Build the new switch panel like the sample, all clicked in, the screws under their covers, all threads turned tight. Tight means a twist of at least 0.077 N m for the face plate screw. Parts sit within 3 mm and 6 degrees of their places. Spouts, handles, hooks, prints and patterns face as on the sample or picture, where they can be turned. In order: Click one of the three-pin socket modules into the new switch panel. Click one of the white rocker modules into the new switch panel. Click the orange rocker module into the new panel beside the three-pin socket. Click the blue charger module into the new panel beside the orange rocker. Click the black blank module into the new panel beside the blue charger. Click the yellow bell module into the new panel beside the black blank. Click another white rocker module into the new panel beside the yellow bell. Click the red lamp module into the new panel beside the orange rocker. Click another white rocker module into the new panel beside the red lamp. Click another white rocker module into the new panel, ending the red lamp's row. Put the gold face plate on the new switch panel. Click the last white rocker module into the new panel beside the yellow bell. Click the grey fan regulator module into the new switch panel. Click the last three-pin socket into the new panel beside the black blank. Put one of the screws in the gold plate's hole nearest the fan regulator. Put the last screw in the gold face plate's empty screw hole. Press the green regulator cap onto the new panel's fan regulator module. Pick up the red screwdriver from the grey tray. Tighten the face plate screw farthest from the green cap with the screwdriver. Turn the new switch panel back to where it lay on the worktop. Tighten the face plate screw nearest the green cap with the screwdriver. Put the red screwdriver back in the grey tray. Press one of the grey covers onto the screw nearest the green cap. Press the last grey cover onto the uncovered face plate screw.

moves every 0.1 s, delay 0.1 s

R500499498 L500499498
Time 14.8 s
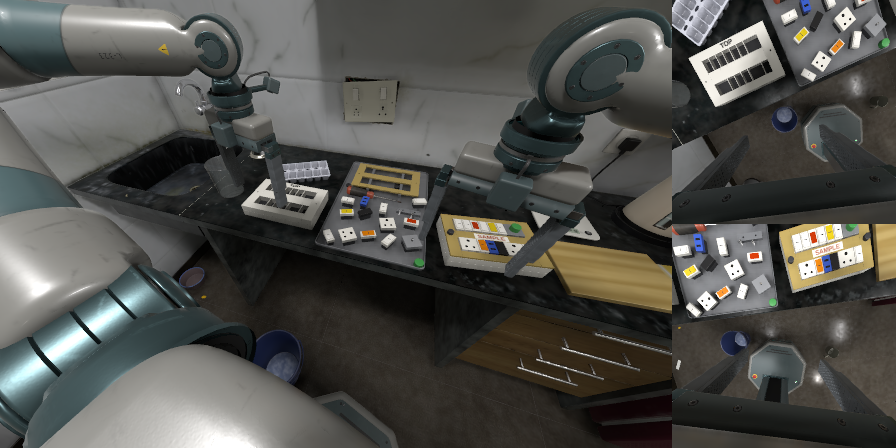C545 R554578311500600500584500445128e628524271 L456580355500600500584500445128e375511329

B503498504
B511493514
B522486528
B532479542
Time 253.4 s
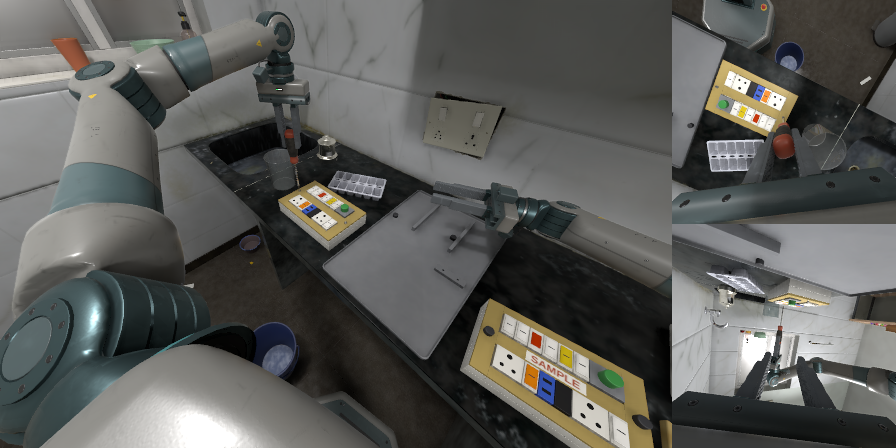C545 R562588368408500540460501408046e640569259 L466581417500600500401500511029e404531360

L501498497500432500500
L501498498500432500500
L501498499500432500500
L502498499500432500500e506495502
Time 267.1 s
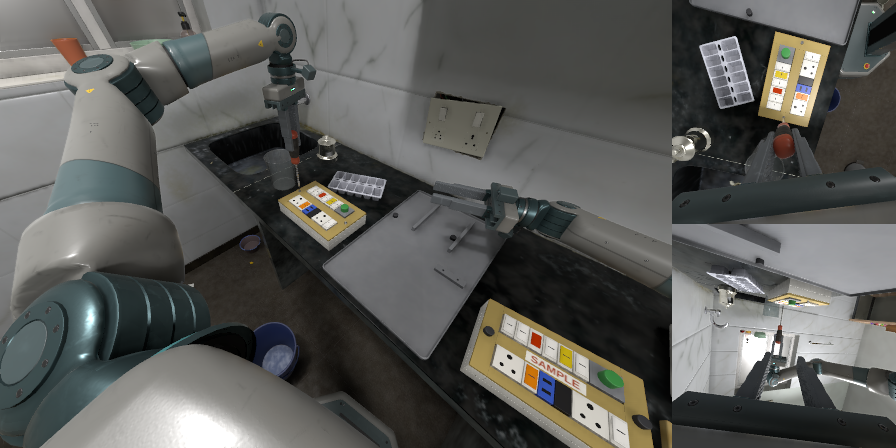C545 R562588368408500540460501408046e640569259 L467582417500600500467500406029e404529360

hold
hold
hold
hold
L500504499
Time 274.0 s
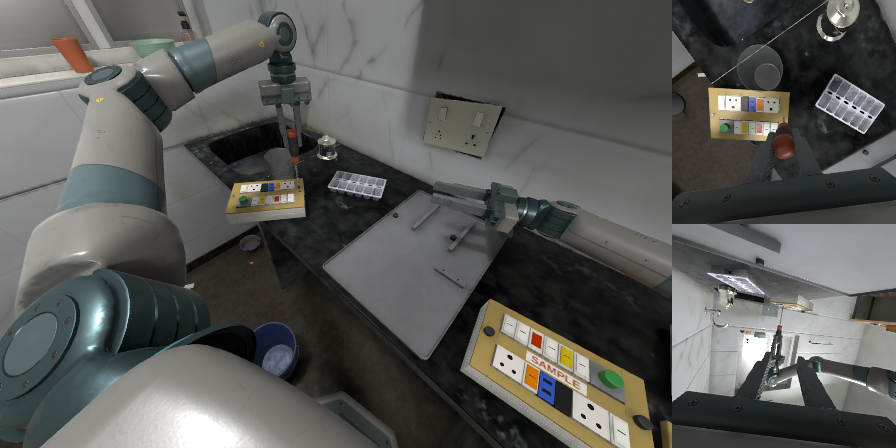C545 R562588368408500540460501408046e640569259 L466581418500600500594500533029e405533361

L532477482500473500500e521484506
L547488474500461500500e526485508
L557497468500453500500e529487509
L560500466500450500500e533489510
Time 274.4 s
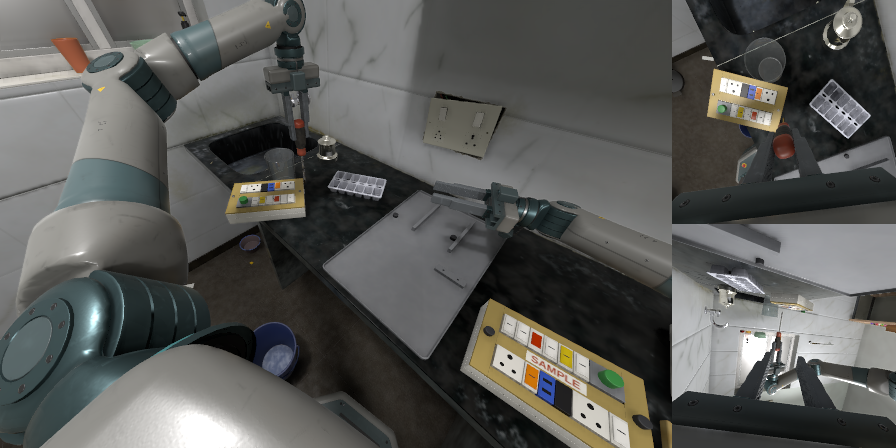C545 R562588368408500540460501408046e641569259 L475573413500600500583500556029e410528362

L561502466500449499500e535490510
L560502466500448499500e537489509
L561502466500448499500e540488508
L561502465500448499500e543487507
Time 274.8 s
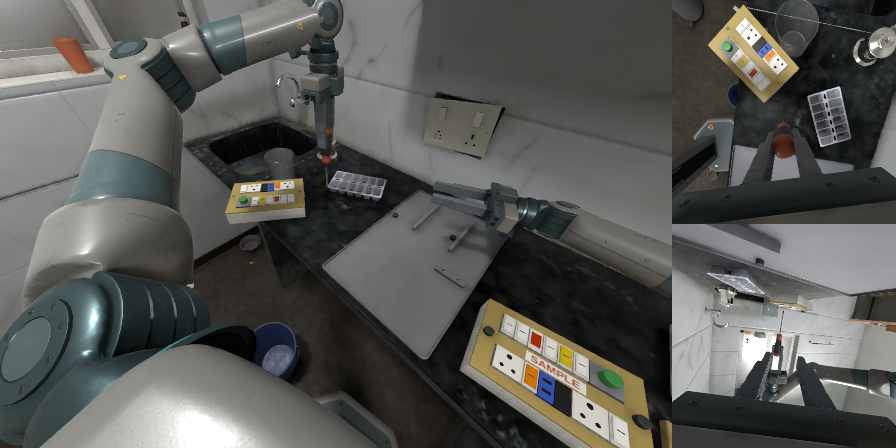C545 R562588368408500540460501408046e640569259 L495574403499600500539500592029e420524365

L561502465500448499500e546486506
L561502465500448499500e548486505
L561502466500448499500e550486503
L560502466500448499500e552486501
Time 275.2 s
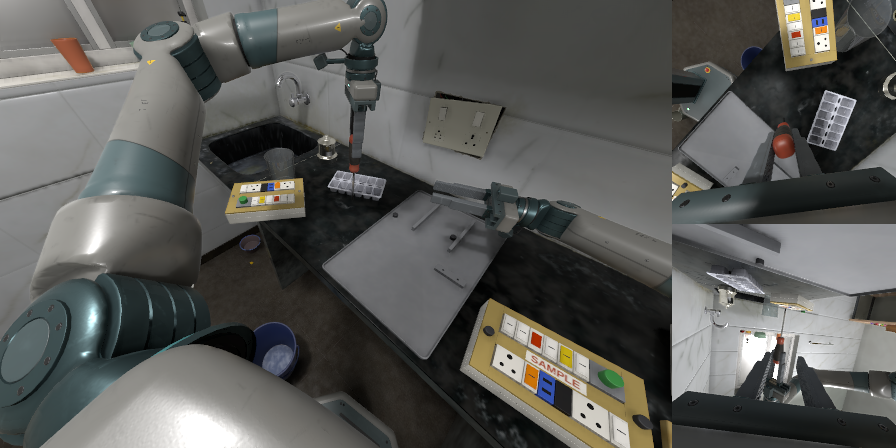C545 R562588368408500540460501408046e640569259 L515575392500600500481500598029e434519367

L560503466500448499500e554486498
L560502467500449499500e555486496
L557502469500455499500
L553501471500463499500
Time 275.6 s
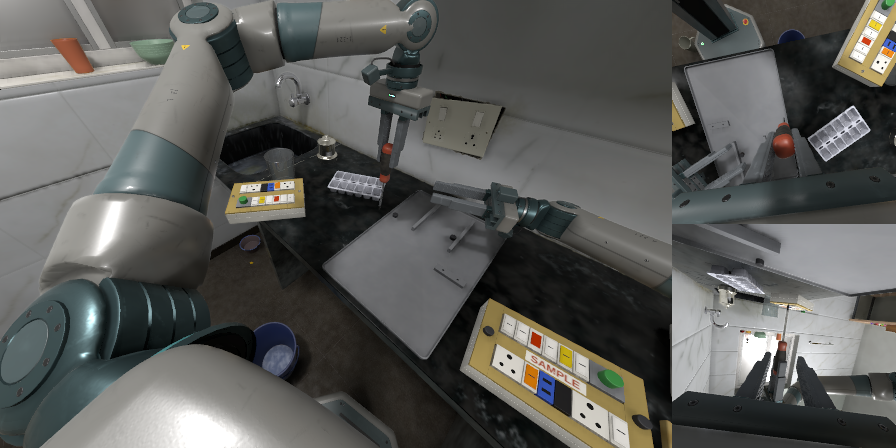C545 R562588368408500540460501408046e640569259 L535576381500600500429500570029e451514367

L547500475500475499500
L542499478500485500500
L538499482500493500500
L534499484
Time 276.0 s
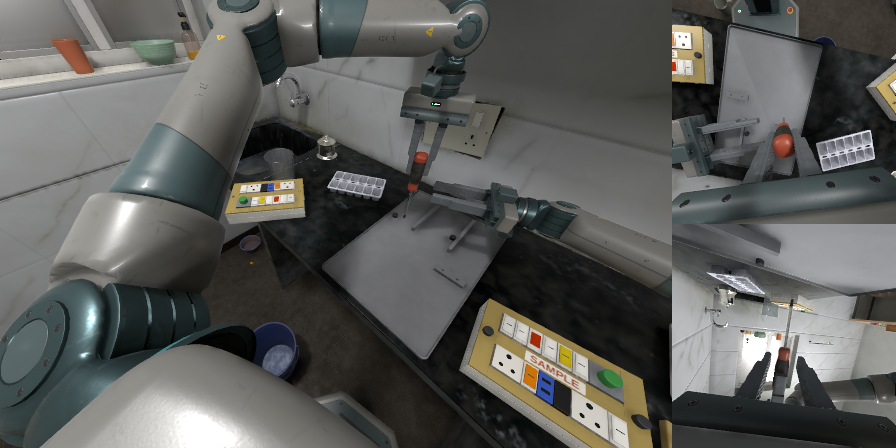C545 R562588368408500540460501408046e640569260 L552577372500600500409500542029e467511364

L523499488
L512499493
hold
hold
